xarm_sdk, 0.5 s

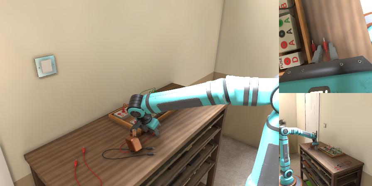R 527 164 16, 11 -49 -86, -97 -24 1, 23. Base. Camera -187 695 632, 77 -48 -41, -54 -84 -1
arm.set_servo_cartesian([526.5, 164.2, 16.2, 179.4, -30.4, -75.7])
arm.set_gripper_position(182)
base.move(0.0, 0.0, 0.0)

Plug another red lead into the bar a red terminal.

arm.set_servo_cartesian([526.8, 163.9, 19.4, 179.8, -30.3, -75.9])
arm.set_gripper_position(0)
